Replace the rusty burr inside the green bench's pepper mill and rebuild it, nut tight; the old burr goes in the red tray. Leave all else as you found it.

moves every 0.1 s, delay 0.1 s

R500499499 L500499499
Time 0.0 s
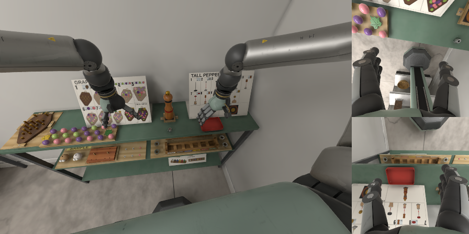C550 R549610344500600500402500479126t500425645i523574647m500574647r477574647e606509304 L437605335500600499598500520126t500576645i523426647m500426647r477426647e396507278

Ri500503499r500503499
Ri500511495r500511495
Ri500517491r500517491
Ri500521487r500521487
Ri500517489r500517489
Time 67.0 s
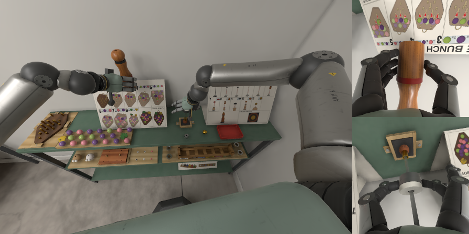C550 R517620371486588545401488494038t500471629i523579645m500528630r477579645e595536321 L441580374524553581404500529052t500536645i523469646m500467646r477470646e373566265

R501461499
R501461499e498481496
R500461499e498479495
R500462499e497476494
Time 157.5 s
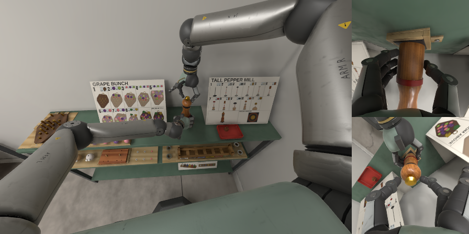C550 R517598369500600500414500550041t500470645i523603629m500528646r477602629e569505317 L516641367528556578406502533052t500536645i523469647m500466646r477469646e419579296

R500500499499446500500e497503502
R500499499500446500500
R500500499500447500500e497501501
R500499498500446500500e497502502
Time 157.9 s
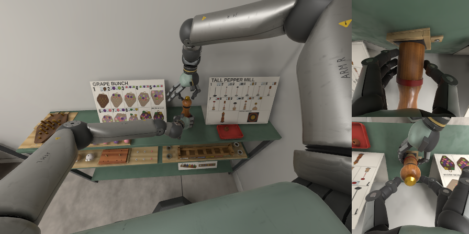C550 R517598369500600500404500473041t500470645i523603629m500528646r477602629e568504317 L516641367528556578406502533052t500536645i523469647m500466646r477469646e419579296

R499499499500446500500e496502502
R500499499500446500500e497503502
R500499499500446500500
R500500499500446500500e497502502
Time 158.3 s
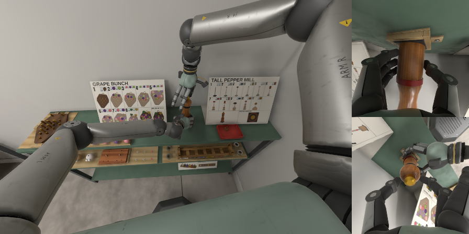C550 R517598369500600500453500412041t500470645i523603629m500528646r477602629e568505317 L516641367528556578406502533052t500536645i523469647m500466646r477469646e419579296

R499499499500446500500e497504503
R500500499500446500500
R500500499500445500500e496501501
R500499499500445500500
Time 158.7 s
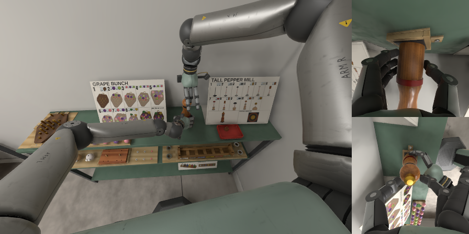C550 R517598369500600500530500405041t500470645i523603629m500528646r477602629e568504317 L516641367528556578406502533052t500536645i523469647m500466646r477469646e419579296

R500499499500446500500e497503502
R499499499500446500500e497503502
R500499499500447500500e498503502
R500499499500446500500e498502502
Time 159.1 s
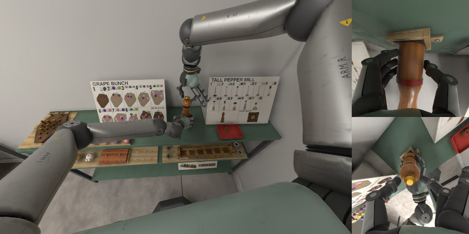C550 R517598369500600500590500456041t500470645i523603629m500528646r477602629e568504317 L516641367528556578406502533052t500536645i523469647m500466646r477469646e419579296

R500500498500446500500t500503500m500498501e497501502
R499500499500446500500t500506500m500496501e497503502
R499499499500446500500m500495500
R500499499500446500500t500506500m500494500
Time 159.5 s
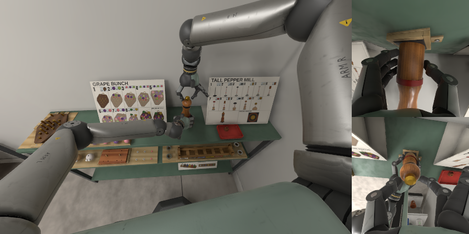C550 R517598369500600500594500535037t500472645i523603629m500527647r477602629e568504317 L516641367528556578406502533052t500536645i523469647m500466646r477469646e419579296

R500499499500455500500t500506500m500494500
R500499498500476500500t500506500m500495500
Rt500506500m500494500
R500499499t500506500m500494500
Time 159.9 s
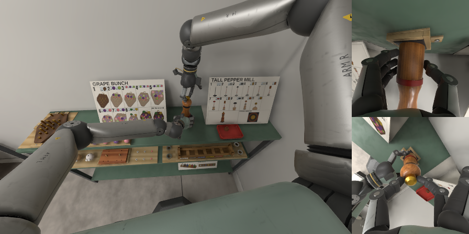C550 R517597369500600500556500583024t500479645i523603629m500521647r477602629e567501315 L516641367528556578406502533052t500536645i523469647m500466646r477469646e419579296

Rt500503499m500494498
Rt500514494i500496503m500477490r500499501
Rt500525487i500494505m500462478r500497503
R500499499500509500500t500530483i500494505m500457472r500494505
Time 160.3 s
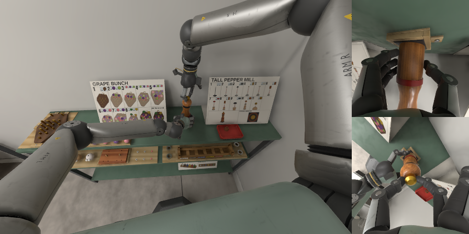C550 R517598369500600500556500583018t500482645i523600631m500518647r477602629e567501315 L516641367528556578406502533052t500536645i523469647m500466646r477469646e419579296

R499499499500530500500t500529484i500494505r500494505
R500498499500548500500t500529484i500494505m500457473r500494505
R500498499500555500500i500493505r500494505
R500498499500555500500i500493504r500493504
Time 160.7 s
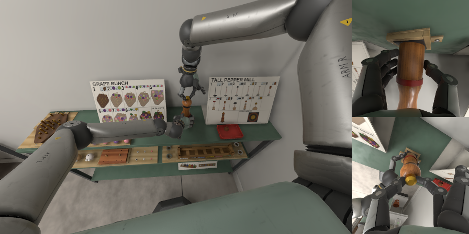C550 R517598369500600500589500546017t500483644i523594636m500518646r477595635e568504317 L516641367529556578406502533052t500536645i523469647m500466646r477469646e419579296

R499498499500555500500i500493504r500493504 Li500513497m500516497
R500498499500555500500i500493504r500493504e500508505
R500498499501557500500i500493504r500493504e499504503
R500498498501557500500i500493504e498501501
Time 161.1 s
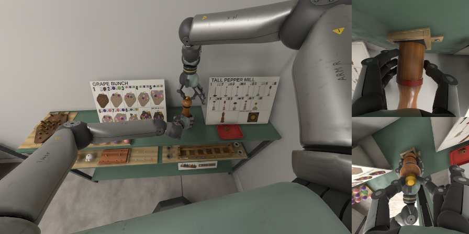C550 R517598369500600500594500465017t500483644i523585642m500518646r477587640e570509319 L517641367529556578406502533052t500536645i523469646m500466646r477469646e419580296

R500498498500555500500r500494503e498502501
R500498498500556500500i500497501r500494503e497500500
R499498499501557500500
R500498499501556500500e498500500
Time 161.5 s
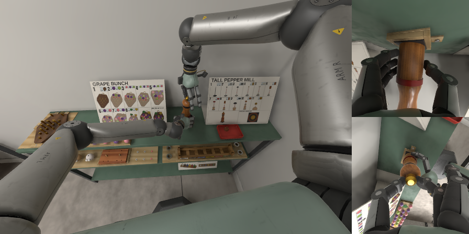C550 R517598369500600500537499407017t500483644i523579645m500518646r477580644e570509319 L517641367528556578406502533052t500536645i523469646m500466646r477469646e419579296

R500498499501555500500i500499500
R500498498500555500500e497499500
R500498499500557500500e497499500
R499498499501557500500e497499500
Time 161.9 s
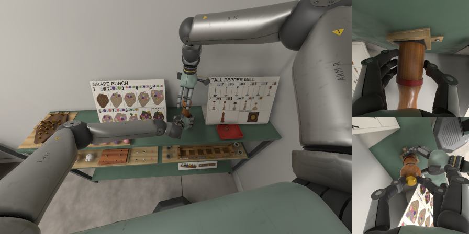C550 R517598369500600499457499410017t500483644i523578645m500518646r477578645e570509319 L516641367529556578406502533052t500536645i523469646m500466646r477469646e419579296

R499498498501556500500e499502501
R500498498501556500500e498501501
R500498499500556500500e496499500
R499498499500548499500e495498500
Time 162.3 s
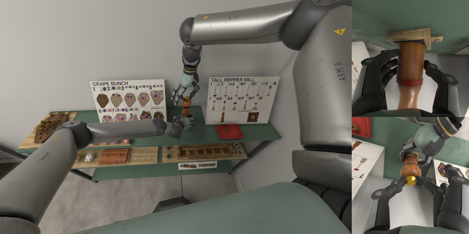C550 R517598369499600500404499472017t500483644i523578645m500518646r477578645e570509319 L516641367528556578406502533052t500536645i523469646m500466646r477470646e419579296

R499498498500526499500
R499498498501508499500
hold
hold
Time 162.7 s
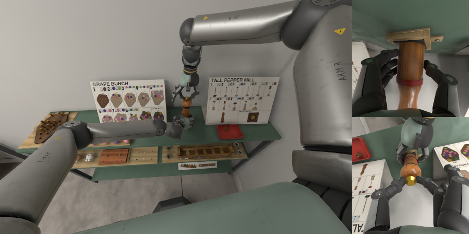C550 R517598369500600500400500505017t500483644i523578645m500518646r477578645e570509319 L516641367529556578406502533052t500536645i523469646m500466646r477470646e419579296

R499498499500523500500e496502501
R499498499500545500500e496502501
R499498498500553499500e496503502
R499498498500552499500e495500501
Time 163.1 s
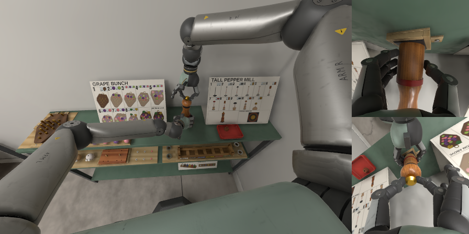C550 R517598369499600500411499545017t500483644i523578645m500518646r477578645e571509319 L516641367529556578406502533052t500536645i523469646m500466646r477470646e419579296

R500498498500534499500
hold
hold
hold
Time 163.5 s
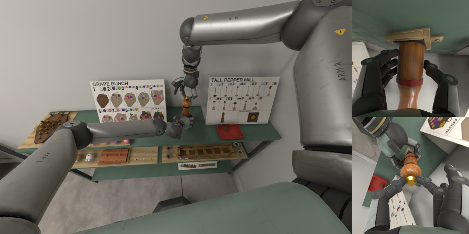C550 R517598369500600500435500576017t500483644i523578645m500518646r477578645e571509319 L516641367529556578406502533052t500536645i523469646m500466646r477470646e419579296

R499498499500524500500e495502502
R499498499500543500500e495500501
R499498498500533499500
hold
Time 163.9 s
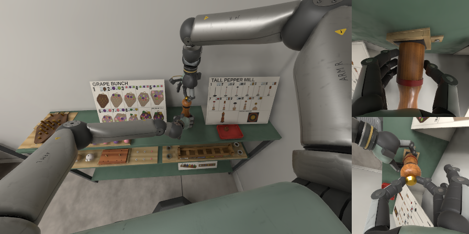C550 R517598369499600501467499594017t500483644i523578645m500518646r477578645e571509319 L516641367529556578406502533052t500536645i523469646m500466646r477470646e419579296

hold
R499498499499501500500
hold
hold
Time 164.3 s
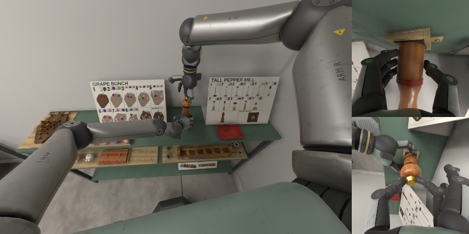C550 R517598369500600500472500596017t500483644i523578645m500518646r477578645e570509319 L516641367529556578406502533052t500536645i523469646m500466646r477470646e419579296

R499497498t500523489m500466482 L499500498t500479495i500510498m500512498r500511498
Rt500508497m500487496 L499498498t500493499i500503500m500504500r500504500
Rt500499500m500499500 L499497498t500501500i500499500m500499500r500499500
R500497498m500501500
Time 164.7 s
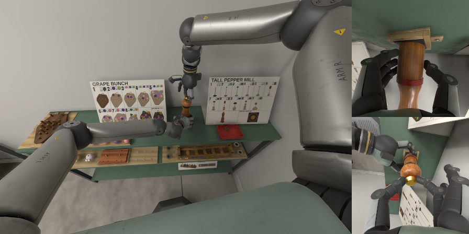C550 R517598369500600500472500596019t500482645i523578645m500518647r477578645e570509319 L516641367529556577406502534053t500537645i523468647m500466646r477469647e419579295

R500497498 Li500499500m500499500r500499500
R500496498t500500499m500500499 Lt500501500
R499490498t500498499i500502499m500502499r500502499 Lt500503500i500497500m500498500r500498500
R500482498t500493499i500509495m500505499r500509495 L499498498t500507500i500491500m500493500r500491500
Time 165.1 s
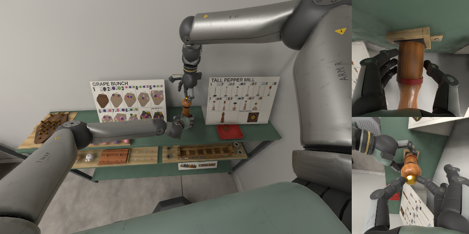C550 R517597369500600500472500596024t500480645i523578645m500521647r477578645e570509319 L516641367528556578406501533057t500538645i523467647m500464646r477467647e419579296

R508475494t500488500i500514493m500510500r500514492e502484491 L497496492t500510500i500488500m500489501r500486500
R517472489t500487500i500518489m500511500r500514492e510477484 L494493484t500511500i500488500m500488501r500486500
R529473482i500514491r500511493e523479481 L491489475t500510500i500490500m500490500r500489500
R536478478t500495500i500511492m500504500r500509494e532487482 L489486469t500506500i500493500m500495500
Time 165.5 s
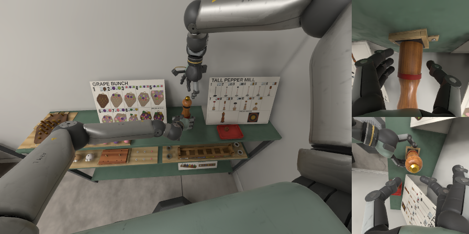C550 R522586366500600500472500596043t500469644i523593636m500531646r477592637e573502314 L515639363528556578406501533077t500548645i523455647m500453647r477454647e417579295

R532484482r500508494e528492486 L488485467
R522489488i500504497r500507495 L489486468
R509495493 L490489474
R501498497 L492492481
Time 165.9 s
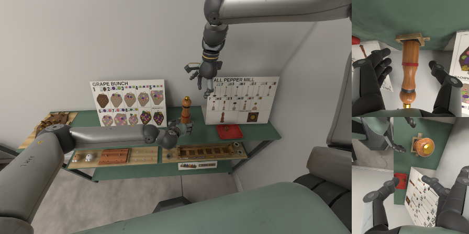C550 R534580360499600500472500596049t500466644i523602630m500533646r477602630e585497308 L510633349528556578406501533085t500552645i523450647m500450647r477450647e408579292

L495496490
Ri500501499
Rr500502498
hold
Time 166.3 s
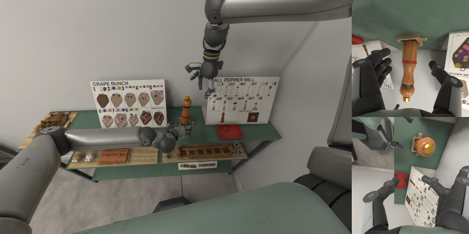C550 R534580360500600500472500596049t500466644i523601630m500533646r477601631e586497307 L509632346528556578406501533085t500552645i523450647m500450647r477450647e406580290

Ri500502498
hold
hold
L500500499
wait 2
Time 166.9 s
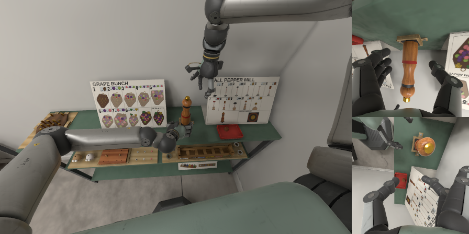C550 R534580360500600500472500596049t500466644i523601631m500533646r477601631e586497307 L509632346528556578406501533085t500552645i523450647m500450647r477450647e406580290

hold
hold
hold
hold
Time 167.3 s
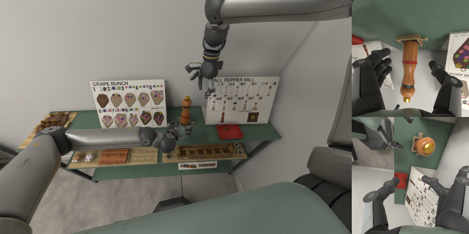C550 R534580360500600500472500596049t500466644i523601631m500533646r477601631e586497307 L509632346528556578406501533085t500552645i523450647m500450647r477450647e406580290

hold
hold
hold
hold
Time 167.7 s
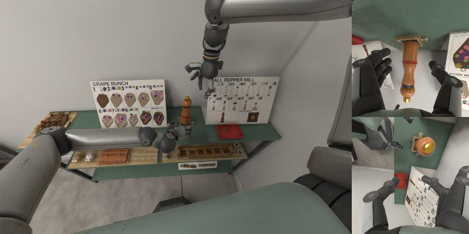C550 R534580360500600500472500596049t500466644i523601631m500533646r477601631e586497307 L509632346528556578406501533085t500552645i523450647m500450647r477450647e406580290

done
